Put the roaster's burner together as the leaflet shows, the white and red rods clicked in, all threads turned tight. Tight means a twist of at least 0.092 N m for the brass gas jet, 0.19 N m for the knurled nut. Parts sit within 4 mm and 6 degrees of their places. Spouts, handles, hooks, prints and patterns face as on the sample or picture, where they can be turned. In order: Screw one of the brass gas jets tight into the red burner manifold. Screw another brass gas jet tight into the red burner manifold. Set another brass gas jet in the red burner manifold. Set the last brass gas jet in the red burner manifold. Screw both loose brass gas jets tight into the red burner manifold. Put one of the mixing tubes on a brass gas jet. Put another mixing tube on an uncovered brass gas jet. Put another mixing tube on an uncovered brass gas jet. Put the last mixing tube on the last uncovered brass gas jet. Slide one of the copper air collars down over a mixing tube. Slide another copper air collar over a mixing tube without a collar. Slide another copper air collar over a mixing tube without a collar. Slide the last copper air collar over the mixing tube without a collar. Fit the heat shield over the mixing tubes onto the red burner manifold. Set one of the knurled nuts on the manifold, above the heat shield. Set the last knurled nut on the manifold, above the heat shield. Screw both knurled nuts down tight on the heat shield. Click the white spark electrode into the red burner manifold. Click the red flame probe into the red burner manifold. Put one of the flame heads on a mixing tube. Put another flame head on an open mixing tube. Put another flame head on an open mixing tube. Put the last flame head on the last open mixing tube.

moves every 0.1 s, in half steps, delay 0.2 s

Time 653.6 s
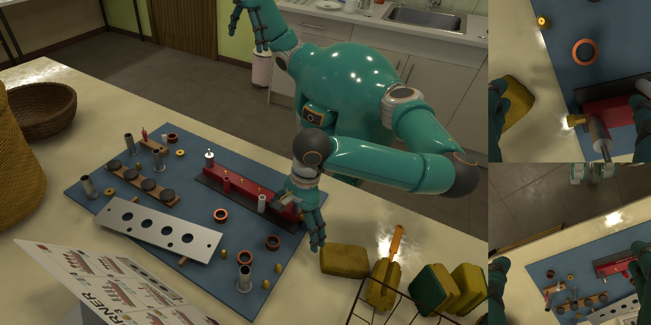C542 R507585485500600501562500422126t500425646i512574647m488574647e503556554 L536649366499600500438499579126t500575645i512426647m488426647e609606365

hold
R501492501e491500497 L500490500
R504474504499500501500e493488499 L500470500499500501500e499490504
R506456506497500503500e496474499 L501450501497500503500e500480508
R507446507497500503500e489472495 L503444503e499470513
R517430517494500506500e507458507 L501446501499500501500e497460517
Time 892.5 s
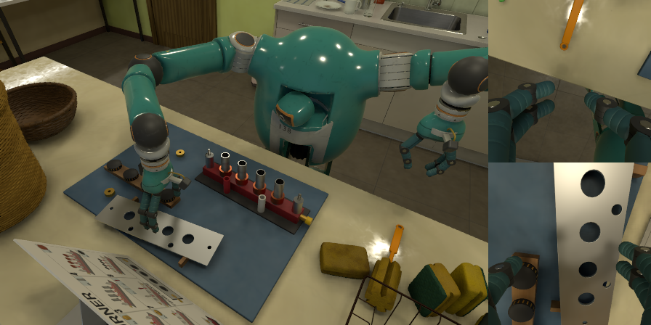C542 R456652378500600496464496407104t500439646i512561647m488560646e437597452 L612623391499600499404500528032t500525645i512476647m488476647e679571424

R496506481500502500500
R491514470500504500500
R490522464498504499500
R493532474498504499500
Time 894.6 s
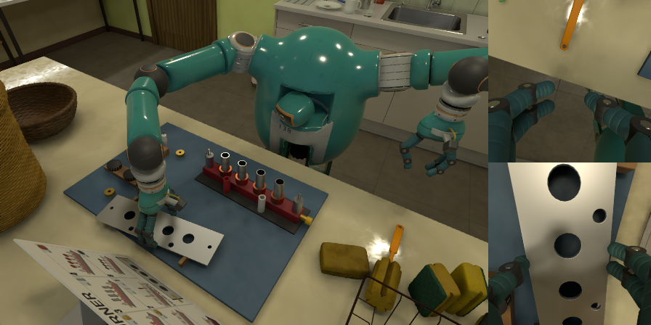C542 R454661371500600495460495408078t500451646i512546646m488546646e441602447 L612623391499600499404500528032t500525645i512476647m488476647e679571424

R499492502t500534493i500470495m500470495
R500492500500502500500t500530494i500471495m500471495
Rt500528495i500472496m500473496
Rt500527496i500474496m500474496
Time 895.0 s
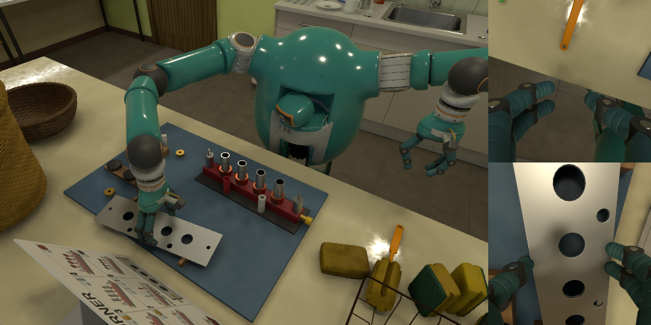C542 R454660371500600496460496408077t500452646i512547647m488546647e441602447 L611624391499600499404500528032t500525645i512476647m488476647e679571424

R500500500t500526497i500475497m500476497
R500506500t500525497i500476497
R500512500t500524497m500477497
R500510500i500477497
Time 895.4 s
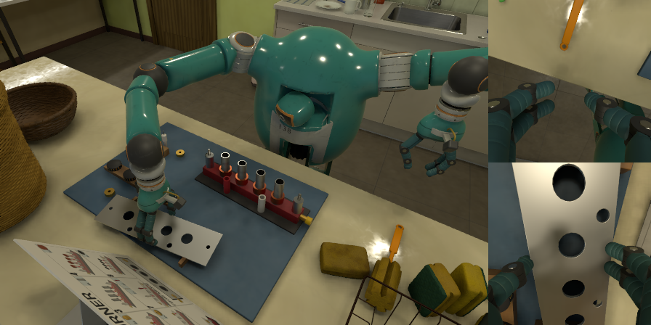C542 R454660371500600495459496409077t500452645i512546647m488546647e441602447 L612623391499600499404500528032t500525645i512476647m488476647e679571424

hold
hold
hold
Rt500517499i500483499m500483499
R501508503t500506500i500494500m500494500
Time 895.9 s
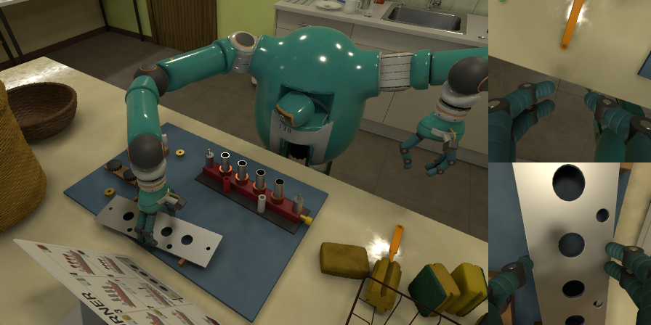C542 R454661371499600494459494409077t500452645i512546647m488546647e441602447 L612624391499600499404500528032t500525645i512476647m488476647e679571424

Rt500499500i500501500m500501500
Rt500498500i500502500m500502500
Rt500497500i500504500m500504500
Rt500496500i500505500m500505500
Rt500489500i500514500m500514500
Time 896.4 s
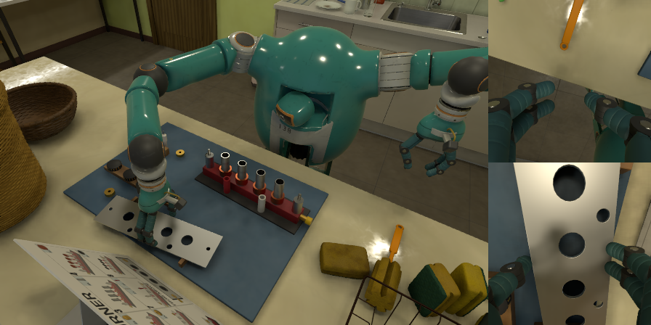C542 R454660371499600494459494409080t500450645i512547647m488547647e441602447 L612624391499600499404500528032t500525645i512476647m488476647e679571424

Rt500487500i500519499m500519499
Ri500519499m500519499
Ri500513499m500514499
Ri500507499
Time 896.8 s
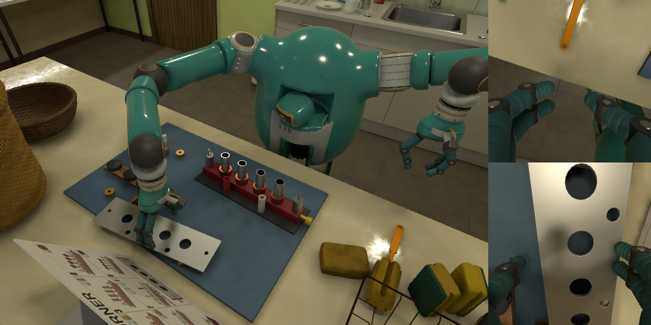C542 R454661371500600494459495409101t500440646i512559647m488559647e441602447 L612624391499600499404500528032t500525645i512476647m488476647e679571424

Ri500502500m500502500
Ri500498500m500498500
Ri500496500m500496500
R500502500i500495500m500494500
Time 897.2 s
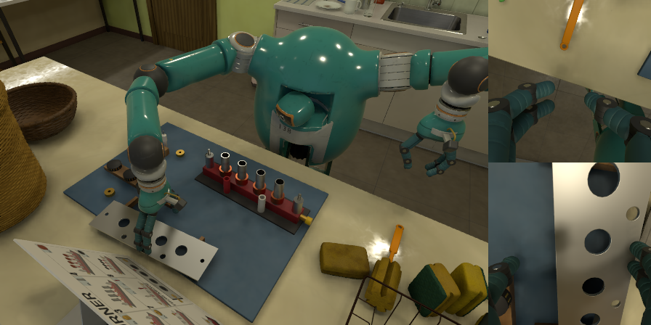C542 R454661371500600495459495409120t500436645i512572645m488572646e441602447 L612623391499600499404500528032t500525645i512476647m488476647e679571424

R500494500i500494501m500493501
R500482500i500494501m500493501
R500468500i500495501m500495501
R500460500
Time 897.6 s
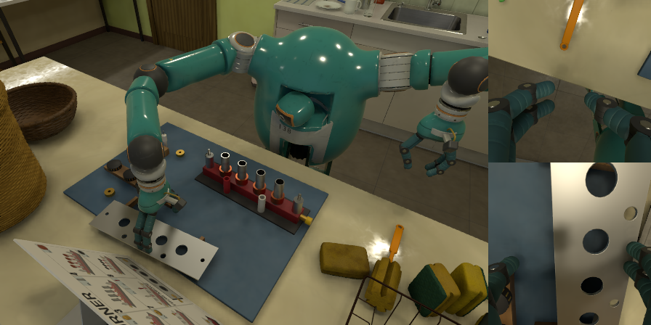C542 R454660371500600495459496409115t500435645i512567646m488567646e441602447 L612624391499600499404500528032t500525645i512476647m488476647e679571424

R500464500
R500474500
R500486500
hold
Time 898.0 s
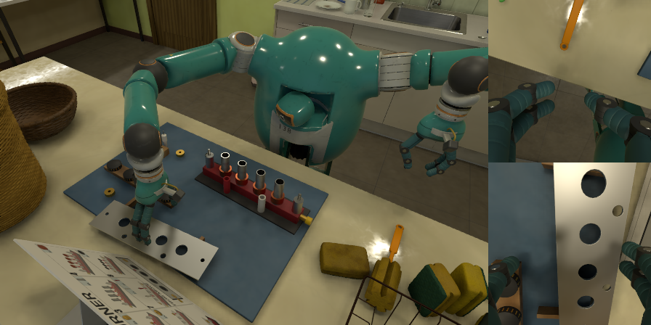C542 R454653371500600495459496409111t500435645i512564646m488563646e441598447 L612623391499600499404500528032t500525645i512476647m488476647e679571424

hold
R500500500500510500500t500502500i500498500m500498500
R500500500501524498500t500504501i500495501m500495501
R500500500501542498500t500502500i500498500m500498500
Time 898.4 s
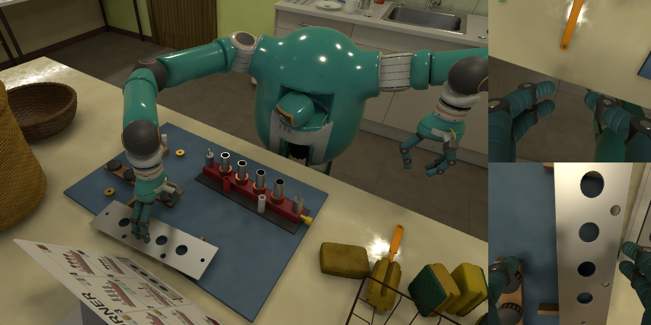C542 R454651371500600495459496409111t500435645i512564646m488563646e441598447 L612623391499600499404500528032t500525645i512476647m488476647e679571424

R500500500501558498500t500504501i500495501m500496501
R497500501499568497500t500500499i500501500m500501500
R497500501501572496500
R496500502502574497500
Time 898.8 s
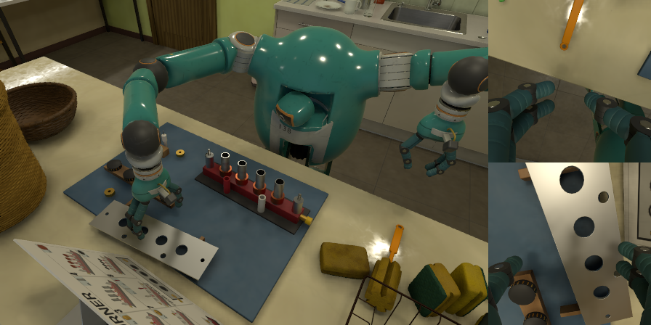C542 R454651371500600496434497425104t500439646i512560647m488560647e442598446 L612623391499600499404500528032t500525645i512476647m488476647e679571424

R497500501501574498500t500499500
R497500501501574498500
R497500501501574498500
R497500501501576498500
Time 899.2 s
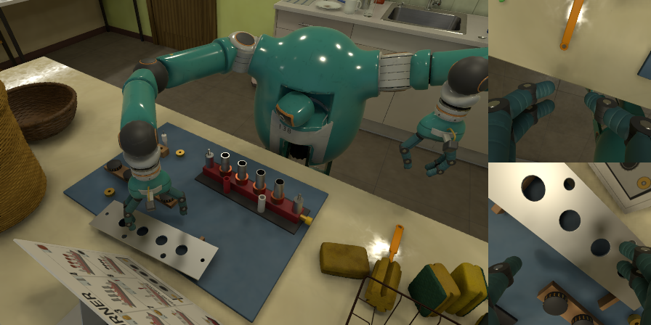C542 R453651371501600498403500477106t500438645i512561647m488561647e442598446 L612623391499600499404500528032t500525645i512476647m488476647e679571424

R497500501501576498500
R497500501501574498500
R497500501503574499500
R497500501503574499500
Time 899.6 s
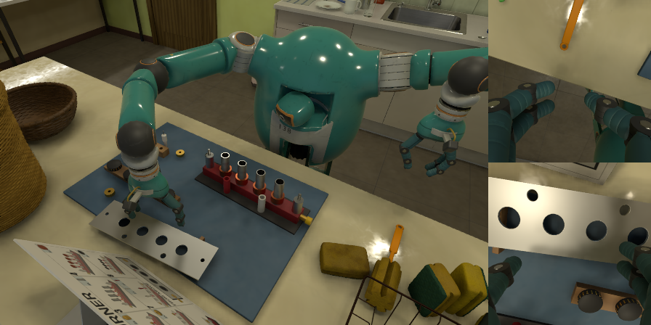C542 R452651372501600499406502534106t500438645i512561647m488561647e442598446 L612623391499600499404500528032t500525645i512476647m488476647e679571424

R497502501503574499500
R497502501503574499500
R499500502502576501500
R499500502502576501500
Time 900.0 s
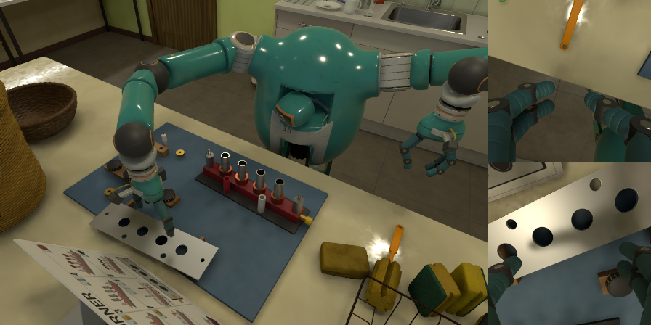C542 R452651372502600501438501579106t500438645i512561647m488561647e443598445 L612624391499600499404500528032t500525645i512476647m488476647e679571424

R497502501502574501500
R497502501502572501500
R499502502502570501500
R500502500503562499500
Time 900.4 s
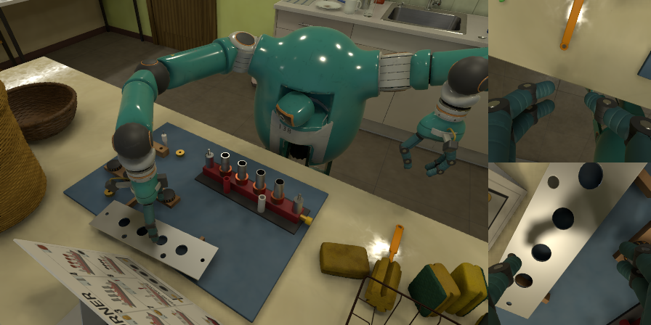C542 R451652372502600501490499600106t500438645i512561647m488561647e443598445 L612624391499600499404500528032t500525645i512476647m488476647e679571424

R498502499503552499500e502492497
R500500500502536501500
R499498502501524503500
R499498502500512500500
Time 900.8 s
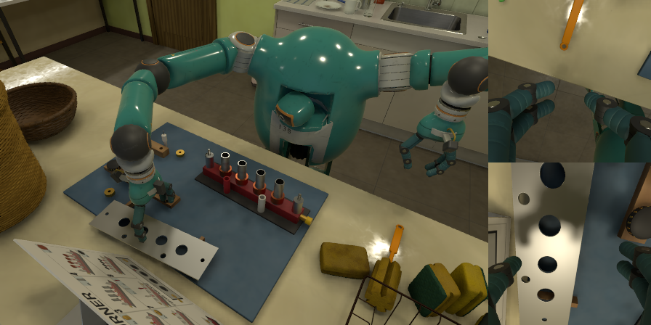C542 R451652372503600503533496594106t500438645i512561647m488561647e443597444 L612624391499600499404500528032t500525645i512476647m488476647e679571424

hold
hold
R497504491500500500500
R493508481500502500500
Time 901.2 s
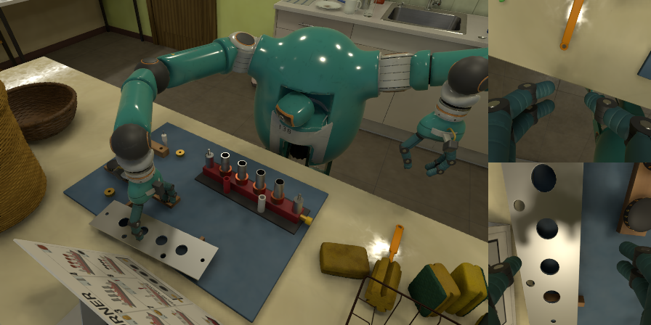C542 R451652372503600503540496591106t500438645i512561647m488561647e443597444 L612623391499600499404500528032t500525645i512476647m488476647e679571424

R490514472500504500500
R486522467500506500500
R491534477500506500500
R497538491
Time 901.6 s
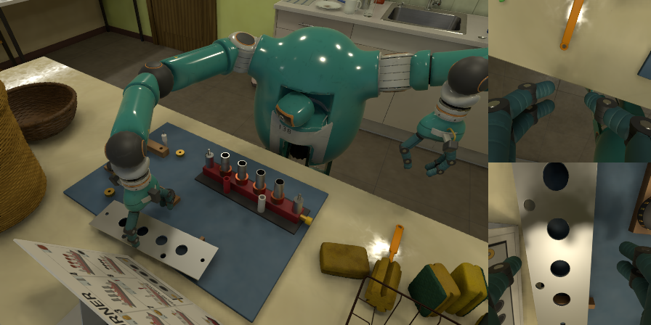C542 R449654368503600503542496590106t500438645i512561647m488561647e446598441 L612624391499600499404500528032t500525645i512476647m488476647e679571424

R499532497499502502500
R500520500500504500500
R500510500500502500500
hold
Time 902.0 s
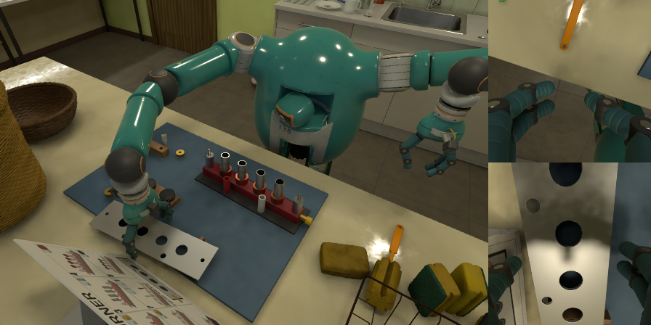C542 R448661366503600503545496589106t500438645i512561647m488561647e450601438 L612624391499600499404500528032t500525645i512476647m488476647e679571424

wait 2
Rt500509500i500492500m500492500
R500498500t500513500i500488500m500488500
Ri500488500m500488500
Ri500488500m500489500
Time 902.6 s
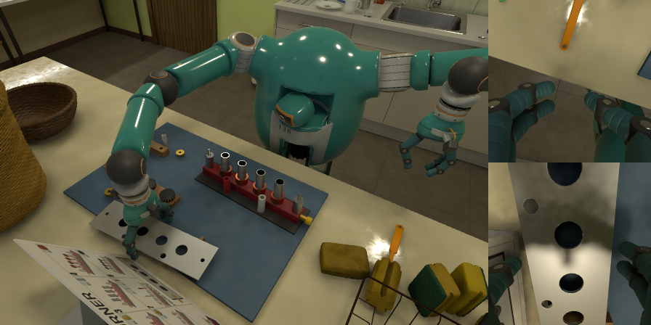C542 R448662366503600503546496589103t500440645i512560647m488559647e450602438 L612623391499600499404500528032t500525645i512476647m488476647e679571424

Rt500500501i500496500m500496500
Rt500516501i500486500m500486500
Rt500532498i500477499m500476499
Rt500537495i500474498m500473498
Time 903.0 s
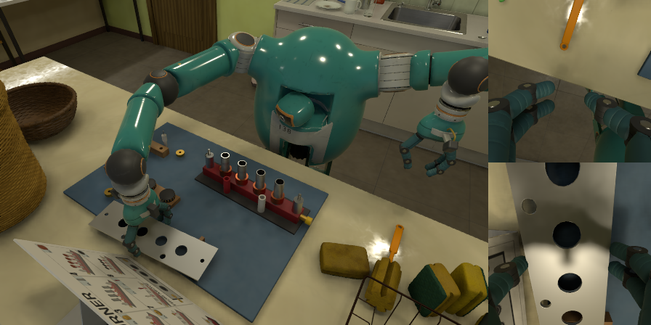C542 R448662366503600503546496589087t500446645i512550647m488550647e450602438 L612624391499600499404500528032t500525645i512476647m488476647e679571424

R500498500t500539493i500469496m500469496
R500492500t500540492i500469496m500468496
R500494500i500469495m500468495
Rt500535493i500470495m500470495
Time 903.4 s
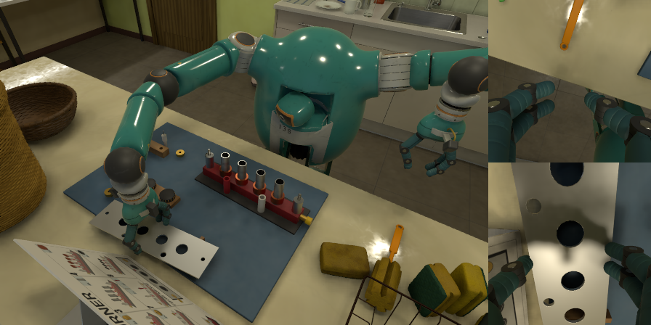C542 R448661365504600503546496589077t500452646i512546647m488546647e450601438 L612623391499600499404500528032t500525645i512476647m488476647e679571424

R500494500t500531494i500471495m500471495
Rt500529495i500472496m500472496
Rt500528495i500474496m500473496
R500502500t500527496i500475496m500475496
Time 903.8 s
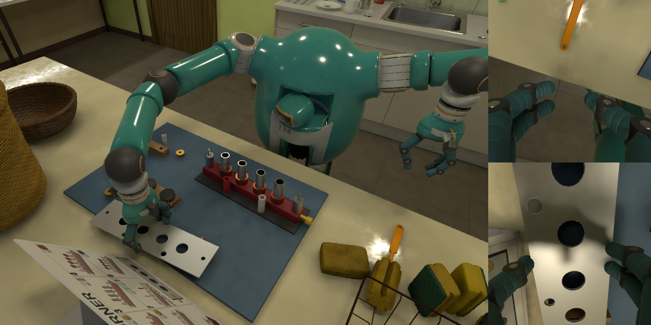C542 R448660366503600503545496589077t500452646i512547647m488547647e450601438 L612623391499600499404500528032t500525645i512476647m488476647e679571424

R500510500t500526496
R500512500i500476497m500476497
Rt500525497i500477497
R500510500t500525497i500478497m500478497
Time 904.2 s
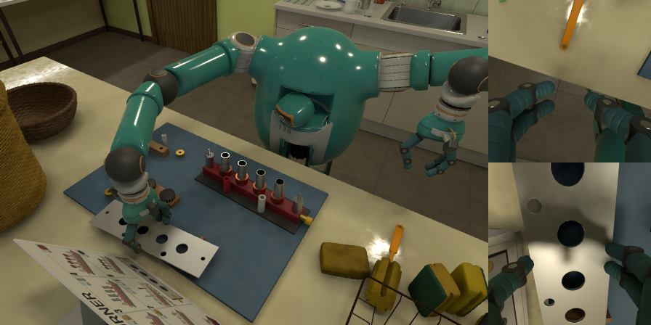C542 R448660366503600503546496589077t500452646i512546647m488546647e450601438 L612623391499600499404500528032t500525645i512476647m488476647e679571424

Rt500524497
Ri500479498
Rt500512500i500489500m500489500
Rt500501500i500500501m500500501
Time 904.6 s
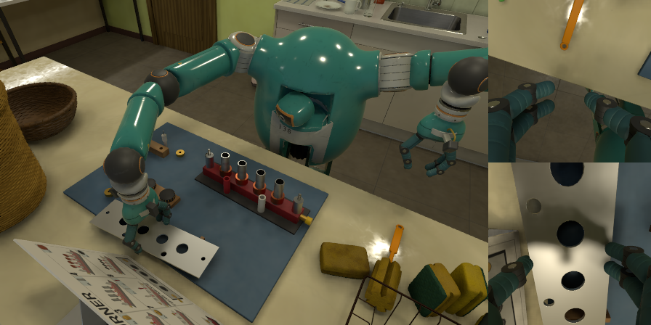C542 R449661366504600504546495589077t500452645i512546647m488546647e450601437 L612624391499600499404500528032t500525645i512476647m488476647e679571424

Rt500499500i500502500m500502500
Rt500497500i500503500m500503500
Rt500496500i500504500m500504500
Rt500492500i500509500m500509500
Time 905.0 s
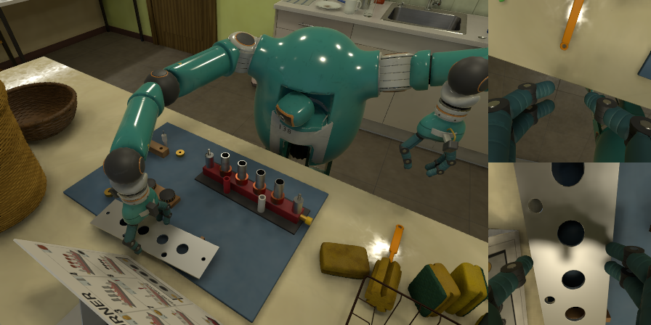C542 R448661366504600504546495589079t500451646i512547647m488547647e450601437 L612624391499600499404500528032t500525645i512476647m488476647e679571424

Rt500487500i500519500m500519500
Ri500521499m500521499
Ri500517498m500518498
Ri500510498m500510498
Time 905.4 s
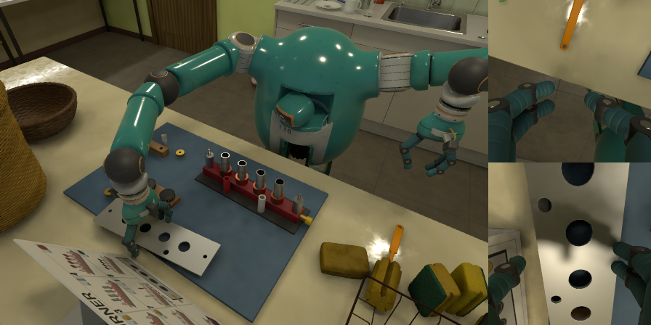C542 R448661365504600503546495589102t500440646i512559647m488559647e450601438 L612624391499600499404500528032t500525645i512476647m488476647e679571424

Ri500504499
Ri500501500m500501500
Ri500498501m500498500
Ri500496501m500496501
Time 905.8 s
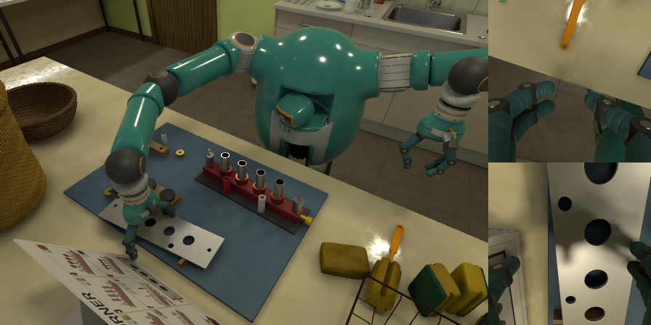C542 R448661366504600503546496589119t500436646i512572645m488572645e450602438 L612623391499600499404500528032t500525645i512476647m488476647e679571424

R500500500i500494501m500494501
R500490500i500493501m500493501
R498476499i500493501m500493501
R500462500
R500462500
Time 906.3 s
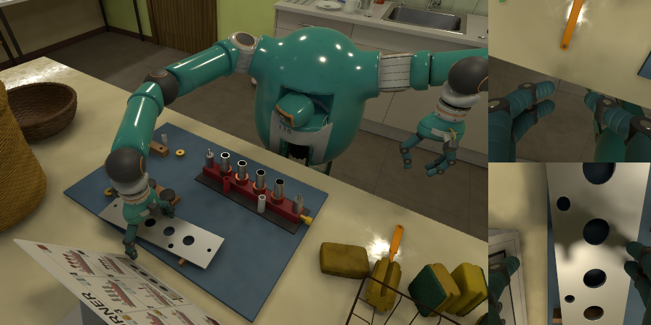C542 R449661366504600503545496589116t500436646i512568646m488569646e450601438 L612623391499600499404500528032t500525645i512476647m488476647e679571424

R500470500
R500482500
hold
R500500500
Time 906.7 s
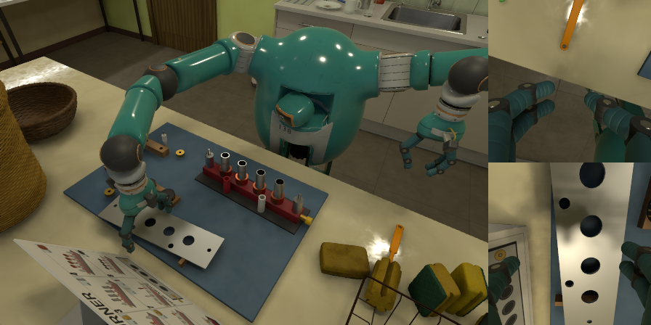C542 R448653366503600503545496589110t500436646i512563646m488563646e450597438 L612623391499600499404500528032t500525645i512476647m488476647e679571424

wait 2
Ri500498501m500498501
R500502500t500506501i500493501m500493501
Rt500501500i500498500m500498500
Rt500508501i500493501m500493501
Rt500499499i500502499m500502499
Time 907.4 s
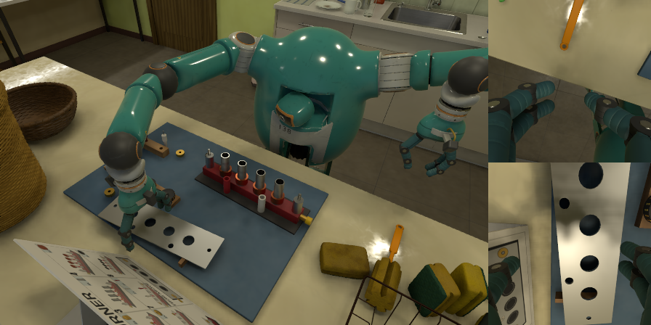C542 R448652366503600503545496589107t500437646i512561647m488561647e450597438 L612623391499600499404500528032t500525645i512476647m488476647e679571424

Rm500502500
R501502503i500504499
R504504508i500502500m500502500
R508506517
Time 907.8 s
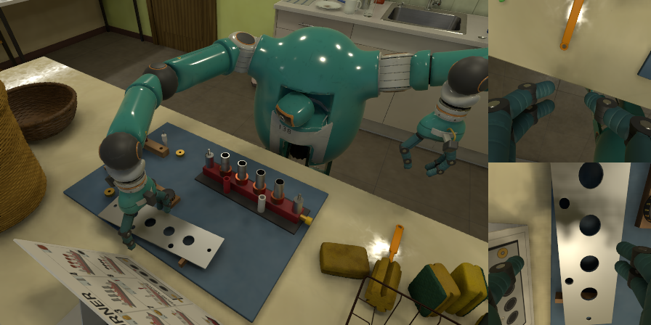C542 R448652366503600503545496589103t500439646i512559647m488559647e450597438 L612623391499600499404500528032t500525645i512476647m488476647e679571424

R514514529
R515524534
R512534525
R505540511
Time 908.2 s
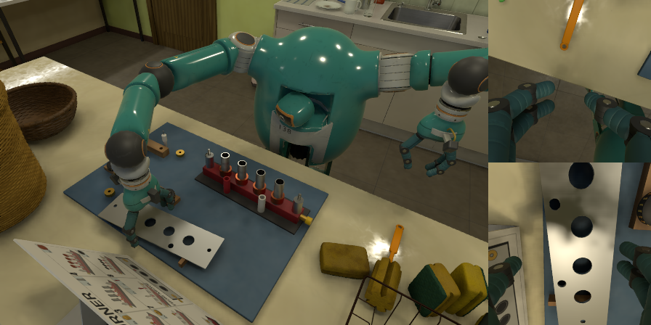C542 R450654369503600503545496589106t500438645i512561647m488561647e446598442 L612624391499600499404500528032t500525645i512476647m488476647e679571424

R502534501
R501522498
hold
hold
